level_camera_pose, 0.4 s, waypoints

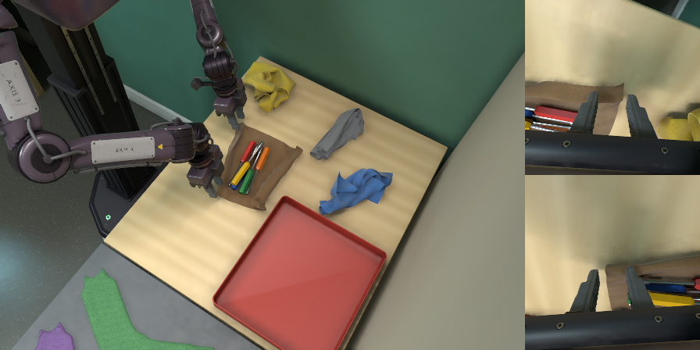R -103 1123 580, 22 96 -14, 32 7 95, 32. L -49 1123 802, 22 97 -14, 32 6 94, 34. Base. Camera 1957, 2 88 48, 100 -2 0
R474781395522596486532507595032 L488781451522597486532506594034 B500500500

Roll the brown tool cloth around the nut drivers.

R474785395522596486532507595032 L488785451523596486533506594034
